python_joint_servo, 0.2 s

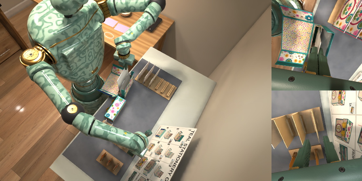R joints 94 21 -99 39 -114 101 76, 638 -269 960, -3 1 -100, 100 0 -3, 28. L joints 115 27 -106 131 122 -93 49, 331 91 1022, 7 4 -100, 98 18 7, 0. Torso joints 342. Base. Camera 667 -402 1875, -20 41 -89, 83 55 7
right.servo_j([1.646, 0.370, -1.726, 0.678, -1.993, 1.762, 1.324])
right.gripper.move(0.028)
left.servo_j([2.002, 0.479, -1.845, 2.292, 2.127, -1.614, 0.862])
left.gripper.move(0.000)
torso.move(0.342)
base.move(0.000, 0.000, 0.000)

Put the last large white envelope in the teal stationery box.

left.servo_j([1.985, 0.497, -1.849, 2.245, 2.118, -1.623, 0.805])
